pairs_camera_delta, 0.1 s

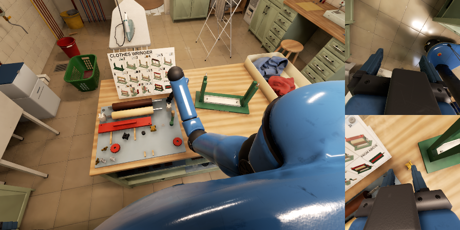R 56 -176 879, 19 4 98, 96 22 -19, 44. L -730 495 604, 0 55 84, 91 -35 23, 94. Base. Head -25 57. Camera 1619, 0 -55 -84

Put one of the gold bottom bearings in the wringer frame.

R: position x=+4 y=+5 z=+11 rotation rx=-0.5 ry=+3.7 rz=+8.0 | L: position x=+0 y=+0 z=+0 | base forward=+0 left=+0 turn_left=+0.0
